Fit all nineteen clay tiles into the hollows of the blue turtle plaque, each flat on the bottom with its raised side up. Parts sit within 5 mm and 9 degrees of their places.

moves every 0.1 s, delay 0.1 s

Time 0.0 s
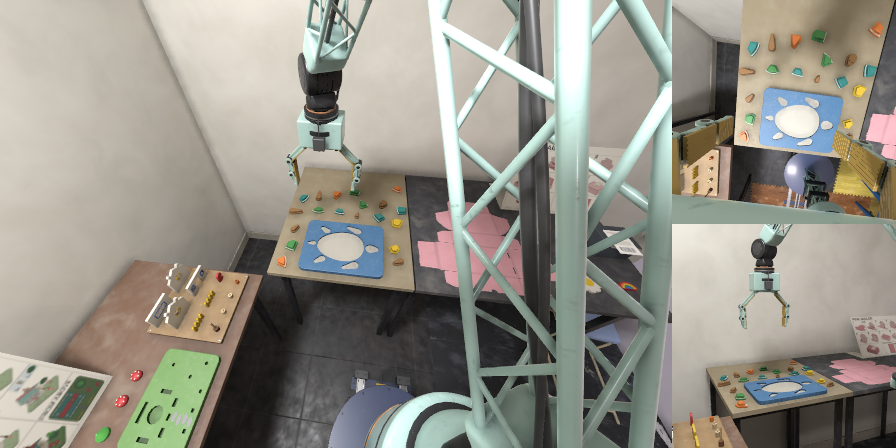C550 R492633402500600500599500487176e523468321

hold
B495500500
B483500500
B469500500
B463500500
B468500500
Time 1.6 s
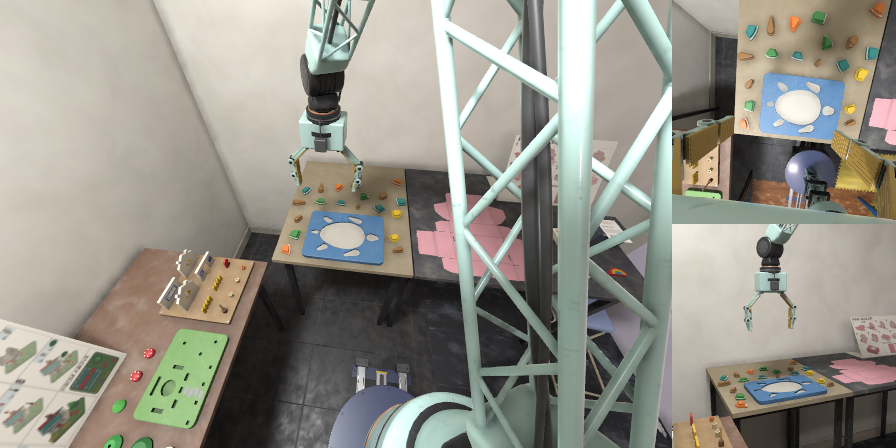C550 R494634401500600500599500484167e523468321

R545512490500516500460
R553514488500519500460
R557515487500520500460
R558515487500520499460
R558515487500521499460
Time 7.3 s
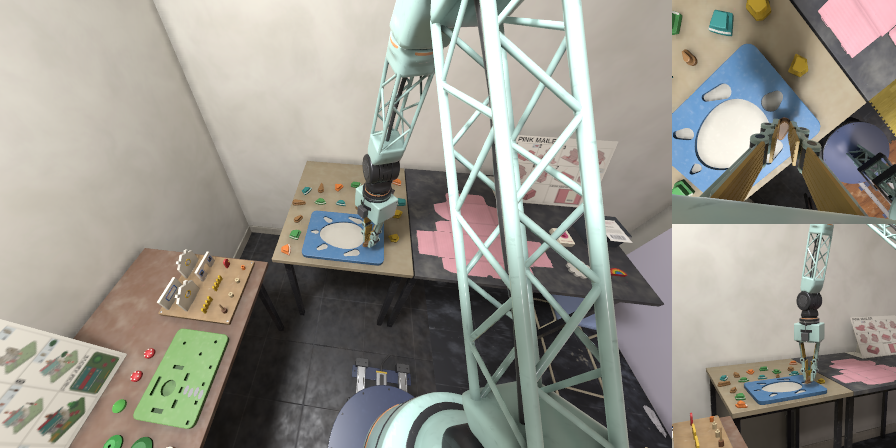C550 R531687386502600500556499417019e538490350

R438499502500496502500
R440502502500496502500
R442504502500496502500
R447506501500496502500
R457506501
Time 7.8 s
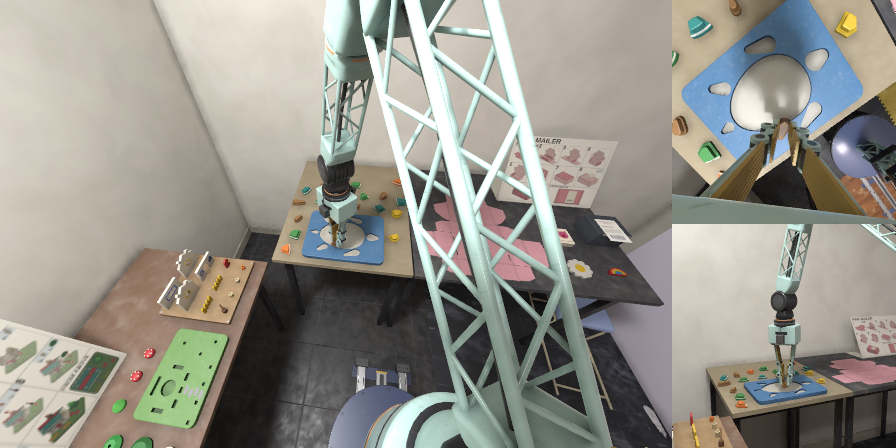C550 R500687387502600500562499421019e516492346

R469505501500498503500
R482504500
R491503500
hold
hold
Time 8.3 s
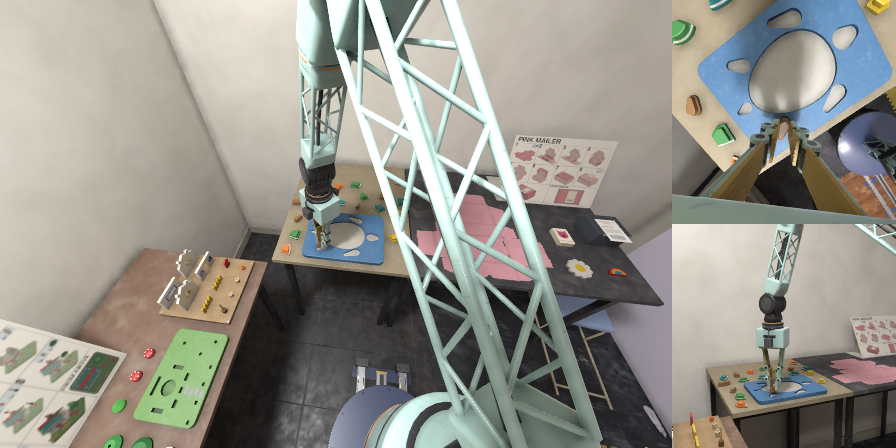C550 R488689387500600500564500423019e506496346

hold
hold
hold
R500502500
R500504500500499500500
R500506500
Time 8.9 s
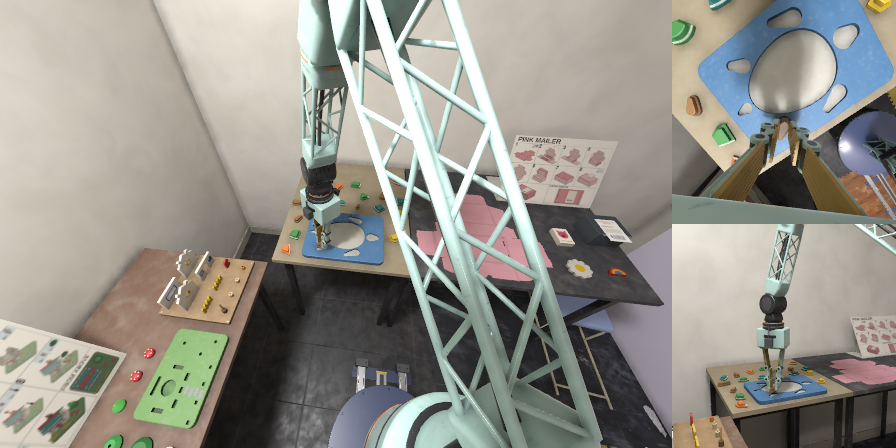C550 R488690387500600500564500423019e506496346

R500505500
R500505500
R500504500
R500504500
R500504499
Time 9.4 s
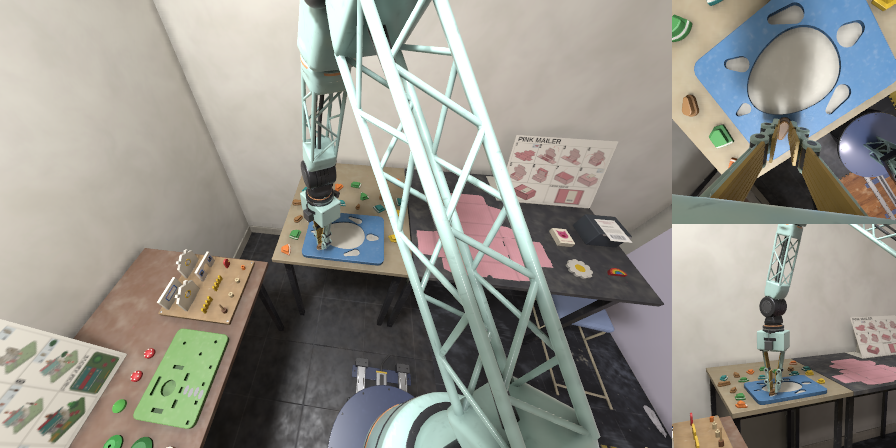C550 R488692387500600500564500423019e506498347

R500505500
R500505500
R500504500
R500502500500500500510
R500501500500500500508
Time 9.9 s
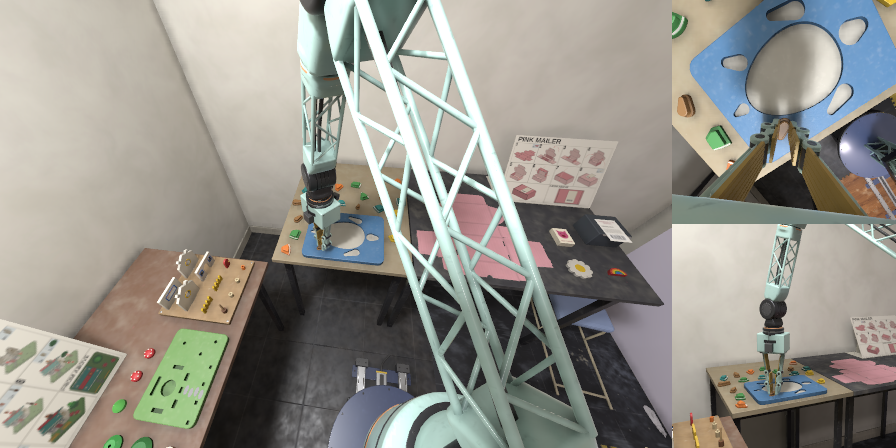C550 R488695387500600500564500423019e505500349

hold
hold
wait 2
R500495500
R500490500
R500486500
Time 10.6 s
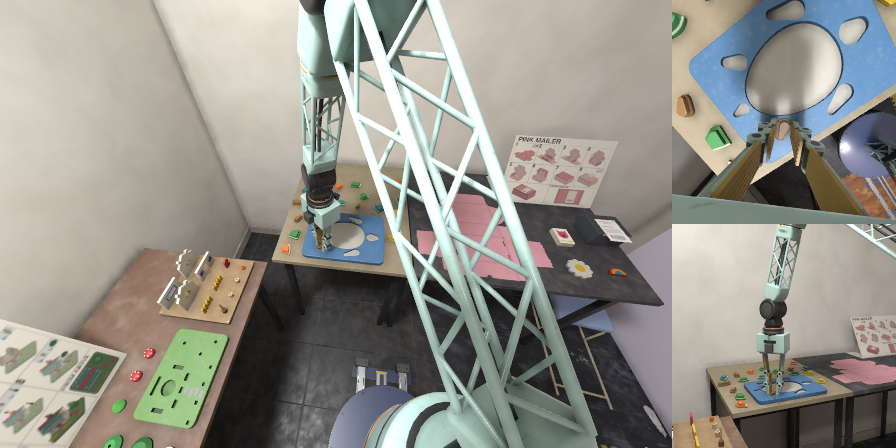C550 R489694387500600500564500423027e505499348

R500486500500500500506
R498487502
R495490506
R488496516500502499500
R481501526
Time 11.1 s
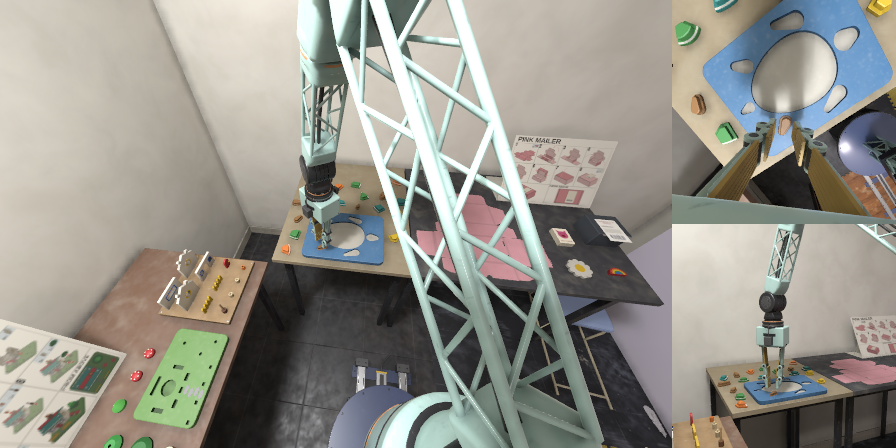C550 R487687388499600500564501423033e507495345

R473503536500503500500
R468504543500504500500
R465504546500504501500
R464506547501504501500
R467506544502504501500
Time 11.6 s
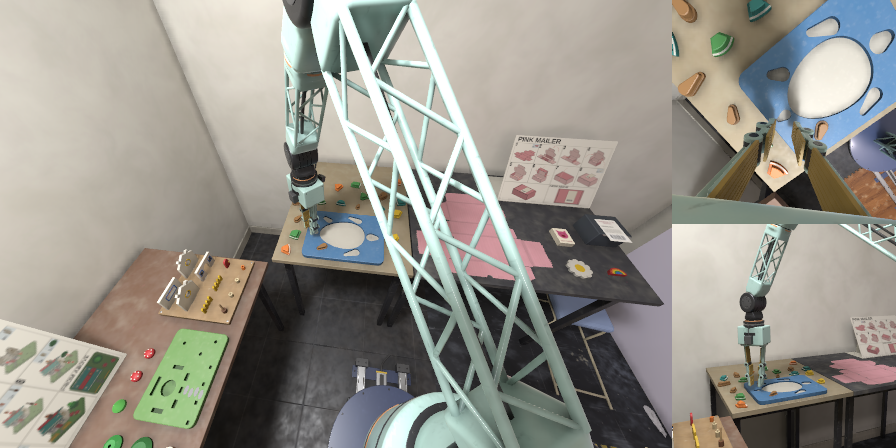C550 R474688406501600498560498420033e500504350

R469506540502503501500
R476506533502502501500
R482505524503502501500
R489504514
R494502507
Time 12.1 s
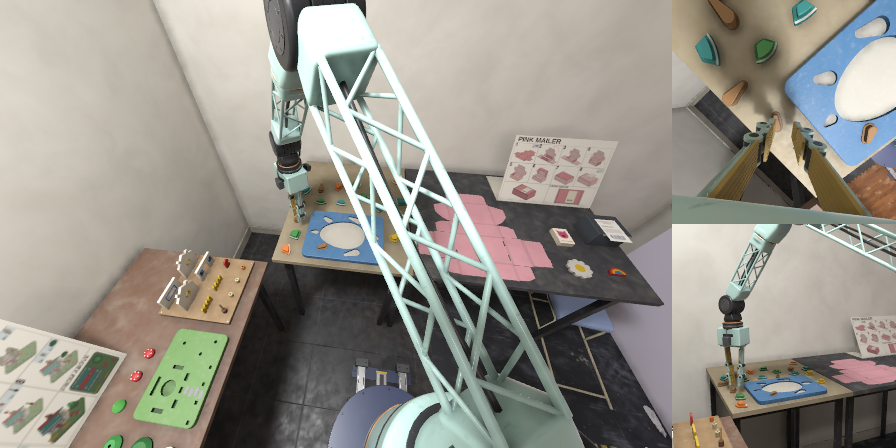C550 R459691425501600498555498417033e493518357

hold
R500501500501500501500
hold
hold
R499504500
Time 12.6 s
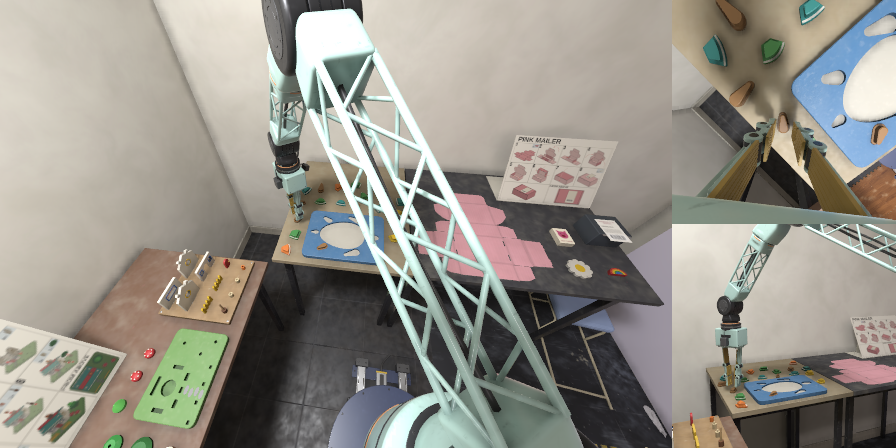C550 R458692427500600500555500416033e493519357

R499508499
R499512499
R500512499
R500509500
R500505501500500500483
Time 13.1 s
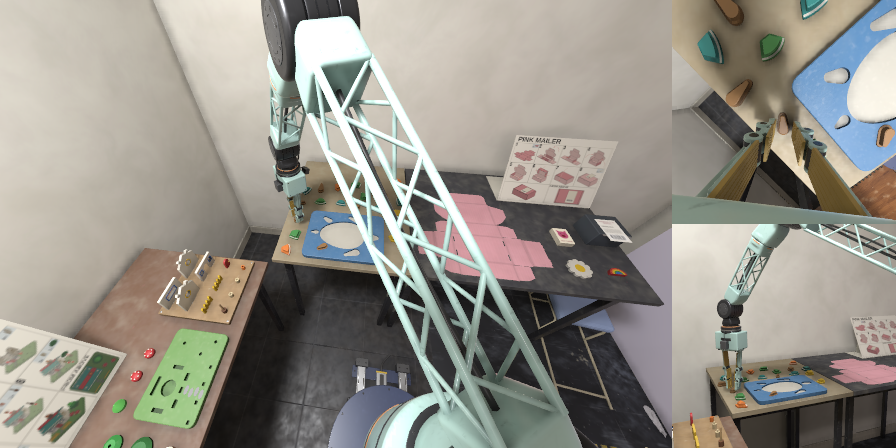C550 R458696426500600500555500417033e492522358

R500501501
hold
hold
hold
hold
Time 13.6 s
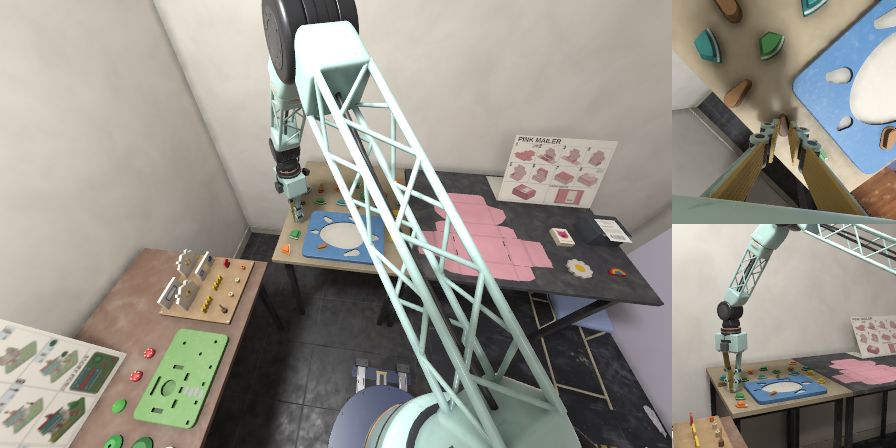C550 R458697427500600500555500417019e492523359

R500499500
R500495500
R500490500
R502485500500498500500
R504484499500494500500
R511486499500486500500
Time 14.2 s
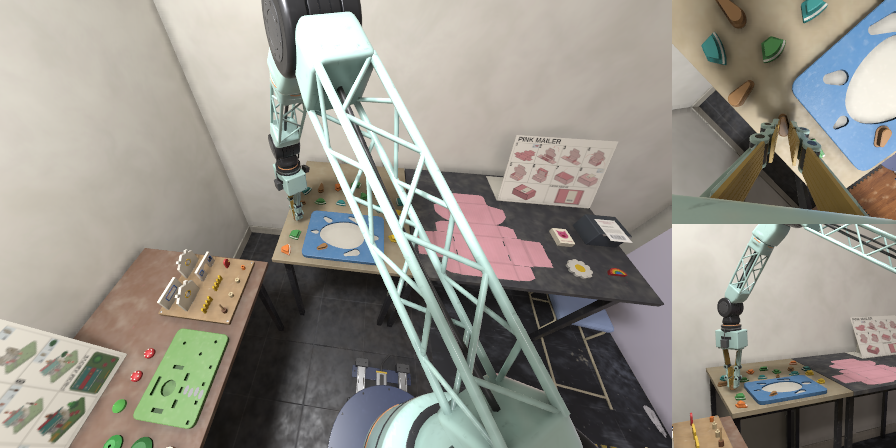C550 R458693427500600500557500418019e493520357

R518488498499477500500
R525491498499469500500
R528493498499464500500
R530496498499462500500
R530496498500461499500
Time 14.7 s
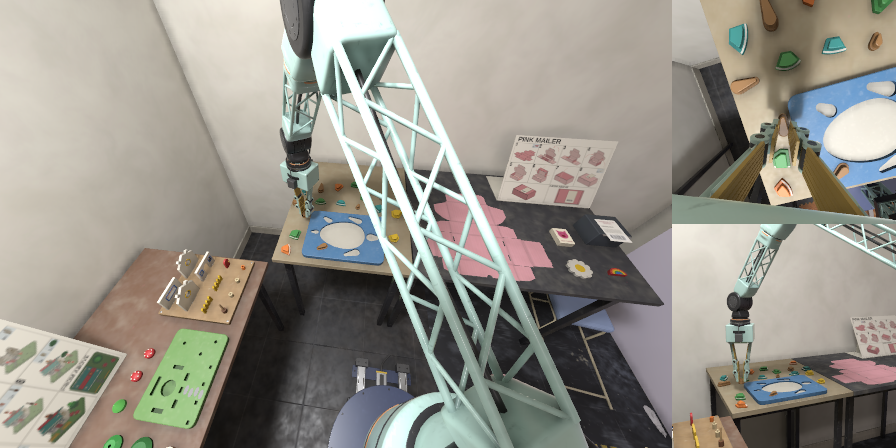C550 R469688426499600500590501455019e499513356

R530497497500461499500
R529499497500461499500
R529501497499462499500
R528503498499463499500
R526504498500466499500
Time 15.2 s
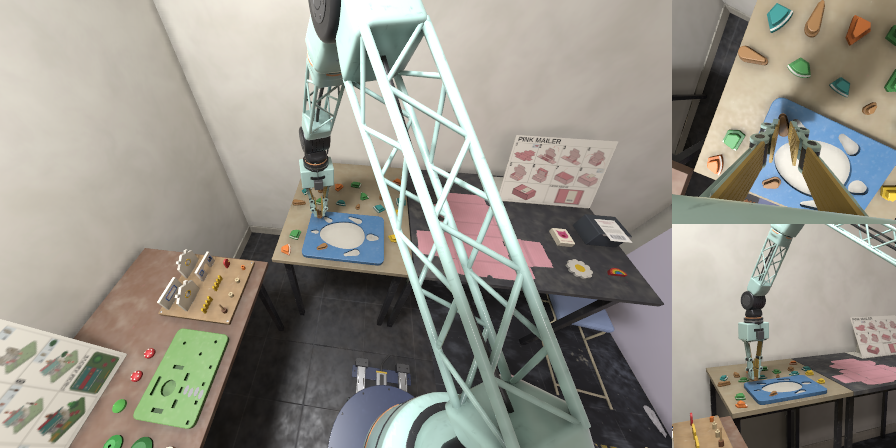C550 R485687424499600500597501524019e509509357

R521505499500472499500
R515504499500480499500
R508503499500489499500
R504501499500495500500
hold
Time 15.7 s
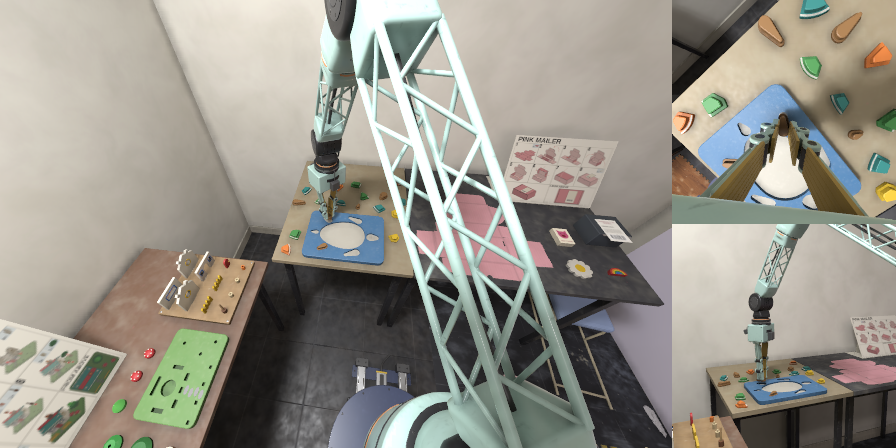C550 R493689424500600500581500558019e514508359

hold
hold
R500501500
R500503500
R500505500
R500505501
